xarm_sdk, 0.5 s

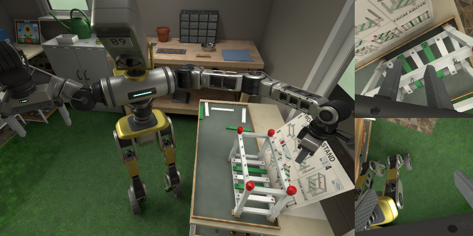R 248 -319 474, 0 0 -100, 0 -100 0, 110. L 547 463 296, 0 0 -100, 31 -95 0, 31. Base. Camera 760 -106 844, -70 28 -66, 38 93 -1
right.set_servo_cartesian([247.6, -318.7, 473.5, -180.0, 0.0, 0.0])
right.set_gripper_position(850)
left.set_servo_cartesian([546.7, 463.0, 296.2, -179.8, 0.1, 18.0])
left.set_gripper_position(243)
base.move(0.0, 0.0, 0.0)

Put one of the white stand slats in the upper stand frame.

right.set_servo_cartesian([247.7, -318.1, 473.6, -180.0, 0.0, 0.0])
left.set_servo_cartesian([546.3, 464.2, 296.2, -179.9, 0.0, 18.5])
base.move(0.0, 0.0, 15.8)
